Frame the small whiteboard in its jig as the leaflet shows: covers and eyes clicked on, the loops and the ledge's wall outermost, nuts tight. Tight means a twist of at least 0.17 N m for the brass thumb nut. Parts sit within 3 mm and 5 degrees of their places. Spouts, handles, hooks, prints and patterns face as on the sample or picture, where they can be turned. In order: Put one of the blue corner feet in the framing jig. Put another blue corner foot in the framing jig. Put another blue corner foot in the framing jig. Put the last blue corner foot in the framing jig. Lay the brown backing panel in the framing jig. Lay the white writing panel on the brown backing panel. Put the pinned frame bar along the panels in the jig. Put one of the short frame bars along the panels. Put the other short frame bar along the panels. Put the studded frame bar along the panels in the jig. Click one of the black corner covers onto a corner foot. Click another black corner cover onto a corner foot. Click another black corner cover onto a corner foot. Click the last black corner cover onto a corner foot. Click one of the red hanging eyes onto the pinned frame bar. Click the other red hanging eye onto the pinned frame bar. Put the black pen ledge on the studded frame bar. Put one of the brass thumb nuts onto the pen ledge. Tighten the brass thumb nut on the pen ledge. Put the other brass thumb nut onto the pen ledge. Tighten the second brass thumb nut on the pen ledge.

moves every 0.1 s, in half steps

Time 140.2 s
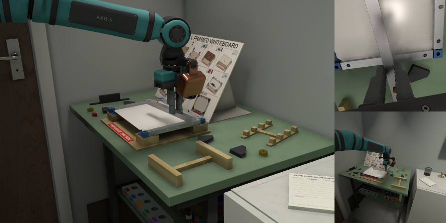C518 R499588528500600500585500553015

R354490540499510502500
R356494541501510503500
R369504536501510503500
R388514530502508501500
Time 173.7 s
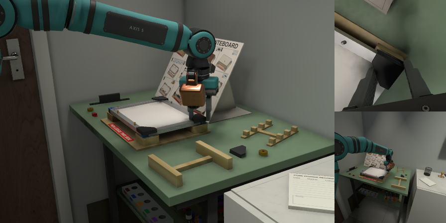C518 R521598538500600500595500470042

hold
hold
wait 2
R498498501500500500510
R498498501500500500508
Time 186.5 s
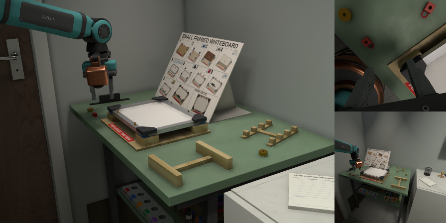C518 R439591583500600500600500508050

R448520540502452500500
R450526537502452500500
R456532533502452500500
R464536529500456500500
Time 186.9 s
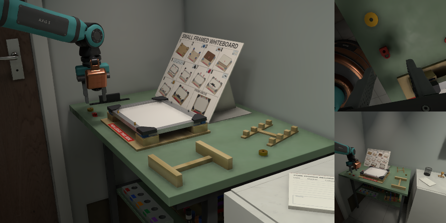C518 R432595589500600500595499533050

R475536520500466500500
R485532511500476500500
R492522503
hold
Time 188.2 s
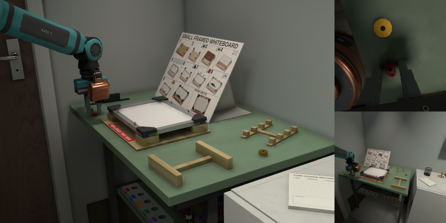C518 R429607591500600500588500547027

hold
hold
hold
R499498497500500500473
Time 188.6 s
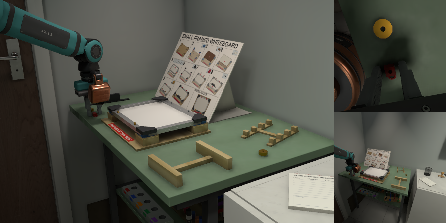C518 R429608591500600500588500547027

hold
hold
hold
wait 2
R498480499
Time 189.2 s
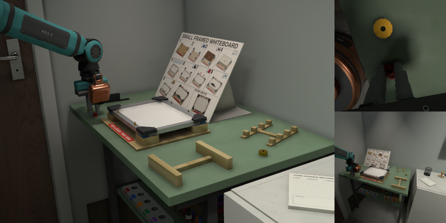C518 R429608591500600500588500547014

R501462498500496500500
R511446497500486500500
R526442494500472500500
R546444491500460500500
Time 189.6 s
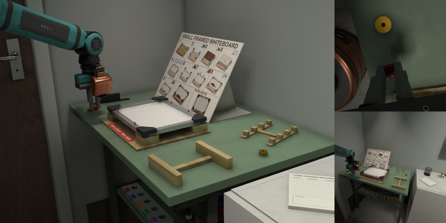C518 R431601591500600500584500554014

R563452489500452500500
R576460489500448500500
R582468486500448500500
R586474486500448500500
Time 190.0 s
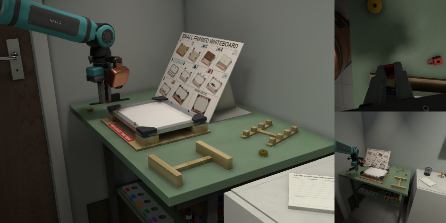C518 R443595589500600500566500575014

R588478485501448499500
R588480484502446499500
R590482485502446499500
R589484485500446500500
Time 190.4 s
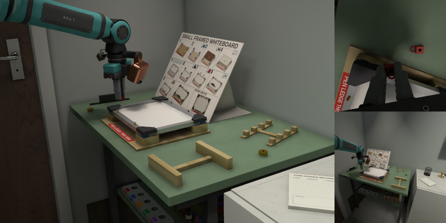C518 R456592587500600501543500590014

R589484485500446500500
R589484484499446498500
R590484484499448498500
R589484484499448498500
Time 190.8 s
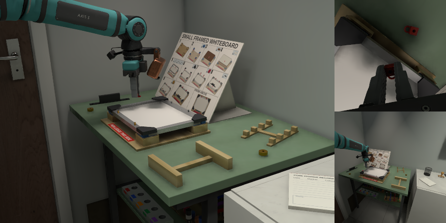C518 R468591585500600500519500598014

R589484485500448500500
R589484485500446500500
R589484485500446500500
R588486486502446498500
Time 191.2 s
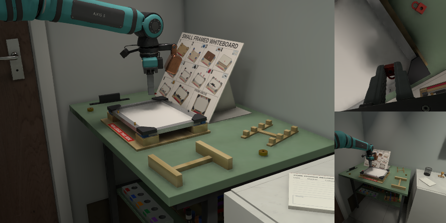C518 R484588583499600500487500599014

R588492484500448498500
R582500485500450500500
R573512487500454500500
R553522491500462500500
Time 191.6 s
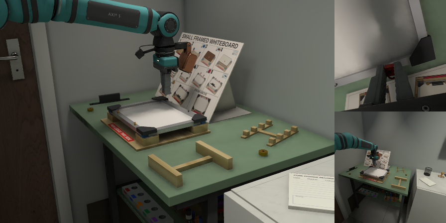C518 R497589581499600500462500592014

R533530493501474498500
R515522496501484498500
hold
hold
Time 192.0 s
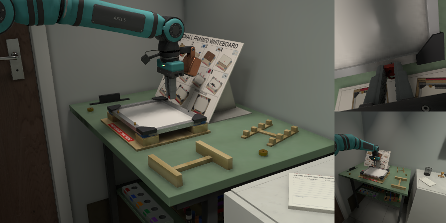C518 R500592580500600500453500588014

hold
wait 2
R497502501
R497506501
R497510501
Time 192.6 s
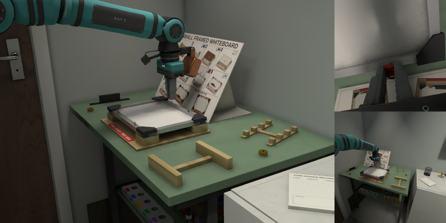C518 R500593580500600500453500588014

R498512499
R498512499
R498512499
R498512499
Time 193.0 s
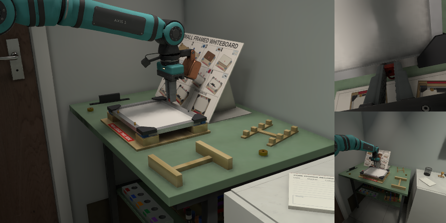C518 R500595581500600500453500588014

R498510499
R498510499
R498510499
R498514499
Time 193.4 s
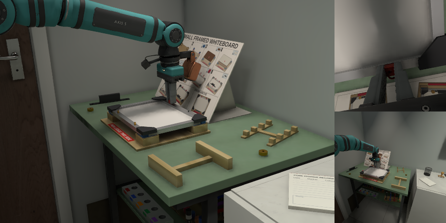C518 R500596581500600500453500588014

R498518499
R498522499
R498526499
R500498500500500500500
hold
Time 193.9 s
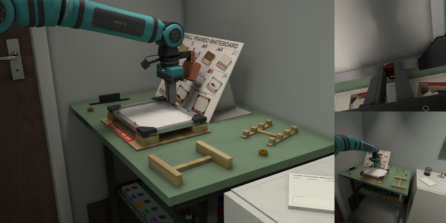C518 R500596580500600500453500588014

hold
hold
hold
hold
R498500499500500500510
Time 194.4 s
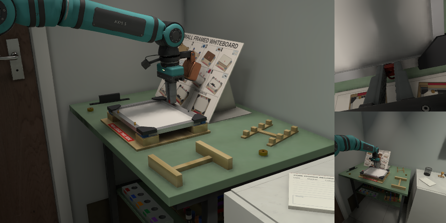C518 R500596581500600500453500588014

R498500499500500500508
hold
hold
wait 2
R498484499
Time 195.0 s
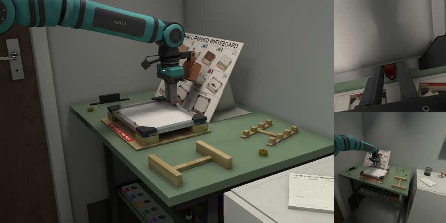C518 R500597581500600500453500588022

R498474499
R498472499
hold
hold
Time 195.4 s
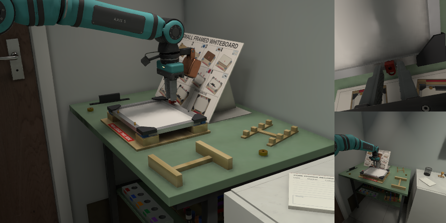C518 R500593581500600500453500588022

hold
hold
R498500499500500500478
R498502499
R498504499
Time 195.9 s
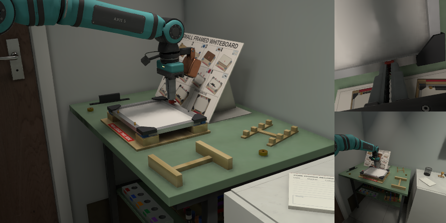C518 R500593581500600500453500588005

R498508499
R498510499
R498512499
R498516499
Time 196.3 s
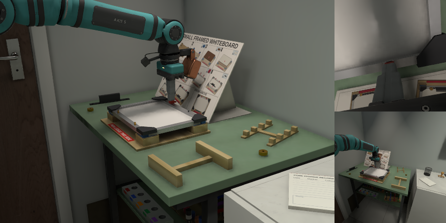C518 R500594581500600500453500588000

R498520499
R498526499
R498530499
hold
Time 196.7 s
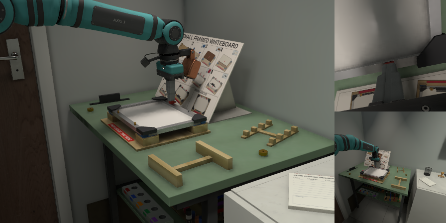C518 R499595581501600501453500588000

hold
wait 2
R500520500
R500512500
R498502499
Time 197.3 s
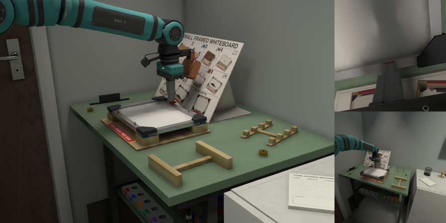C518 R500595581500600500453500588000

R498492499
R498490499500500500500
hold
hold
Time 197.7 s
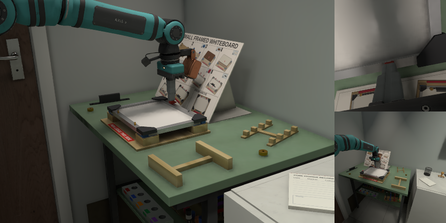C518 R500594581500600500453500588000

hold
hold
hold
R498482499500502500527
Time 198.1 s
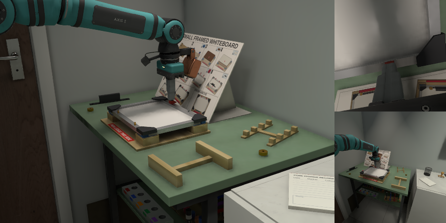C518 R500594581500600500453500588000

R497466501500504500500
R488456505500514500500
R477456510500524500500
R459466520500536500500
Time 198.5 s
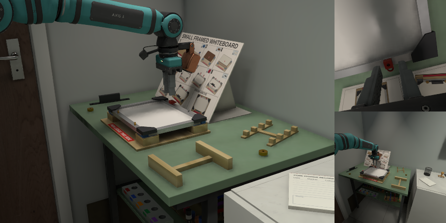C518 R498588581500600500460500592027

R445478528500544500500
R435490534500548500500
R431500536500550500500
R431508535500550500500
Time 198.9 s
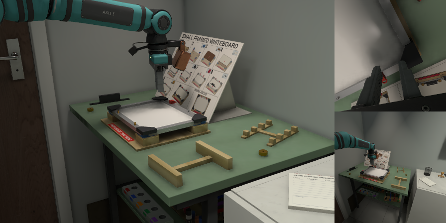C518 R489587586500600500484500599027

R430514537500550500500
R429516535500550500500
R428518536500550500500
R430520535500550500500
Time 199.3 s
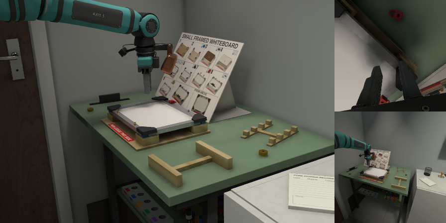C518 R479589591500600500507500600027

R430520535500550500500
R432522534500550500500
R433526533500550500500
R440532530500548500500
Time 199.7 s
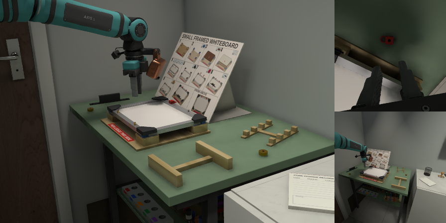C518 R468593598500600500537500593027

R448538527500544500500
R462540519500536500500
R477536512500526500500
R489524504
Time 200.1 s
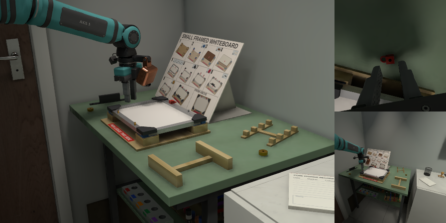C518 R462600601500600499554500584027

hold
hold
hold
hold
R499512498501508502500
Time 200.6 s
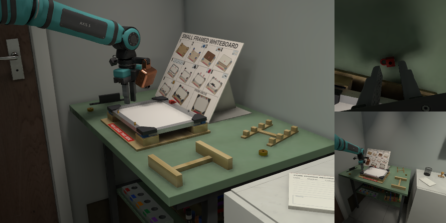C518 R462601601500600499555500584027

R501526497501514502500
R501538497500516500500
R500538497
R499528498
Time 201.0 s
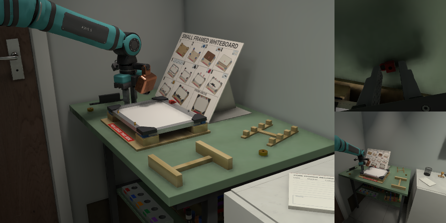C518 R462606601500600499561501579027

R499514498502502499500
hold
hold
hold
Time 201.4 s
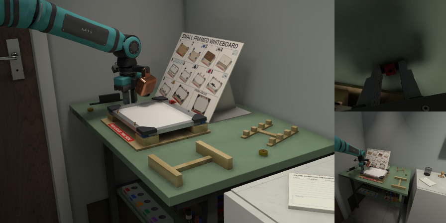C518 R462608601500600500561500579027

R499498498500500500473
hold
hold
hold
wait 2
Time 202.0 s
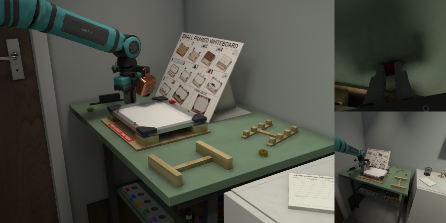C518 R462608601500600500561500579014

R499480498500498500500
R500464497500494500500
R502452496500484500500
R505452494500474500500
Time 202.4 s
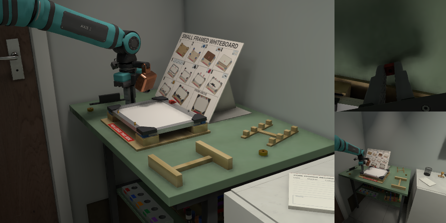C518 R462603601500600500558500582014

R513456488500462500500
R518460480500454500500
R525462475500450500500
R528466472500448500500
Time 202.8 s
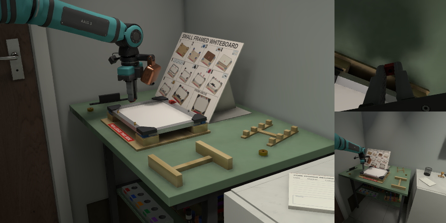C518 R465597598500600500537500593014

R530470469500448500500
R533474467500446500500
R534476465500446500500
R536478466500446500500
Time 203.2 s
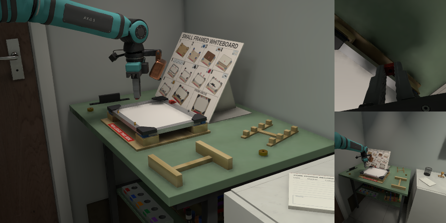C518 R470594593500600500509500600014

R536480465500448500500
R538484466500448500500
R536484464500448500500
R537486465500446500500
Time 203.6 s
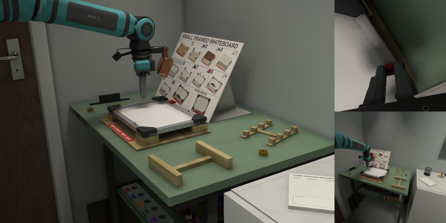C518 R476591588500600500482500598014

R538486463500446500500
R537488465500446500500
R538488464500448500500
R538488463500448500500
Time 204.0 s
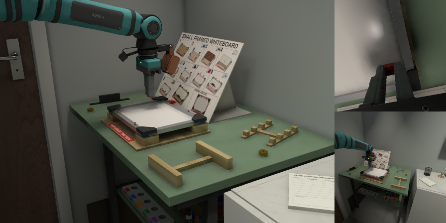C518 R482590583500600500455500589014

R537488464501448498500
R536488463501448498500
R537488465501446498500
R538490463500446500500
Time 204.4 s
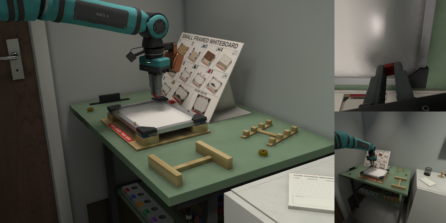C518 R488588578500600500432500573014

R539490465500446500500
R537490463500448500500
R537490463500448500500
R537490463500448500500
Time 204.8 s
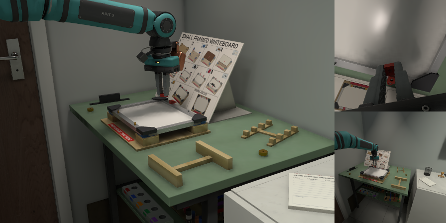C518 R494587572500600500414500551014

R537490465500446500500
R538490465500446500500
R537492465500446500500
R536492465500448500500
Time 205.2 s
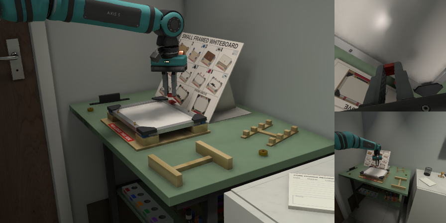C518 R500586567500600500403500524014

R537494464499448498500
R537494463500448498500
R537496464500446498500
R537500463498446500500
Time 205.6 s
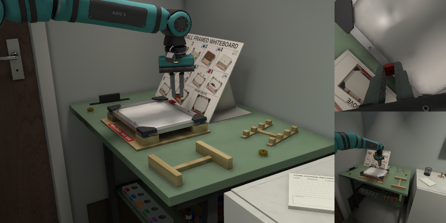C518 R506586562500600500400500497014

R538504464498446500500
R536508466498448500500
R533516470500450500500
R526522475500452500500
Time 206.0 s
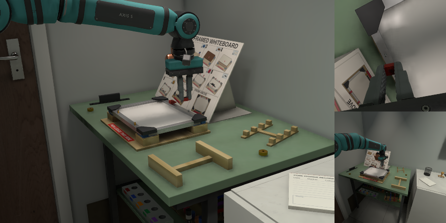C518 R511587557500600500405500469014

R516528482500462500500
R508530488500472500500
R502522494500484500500
hold
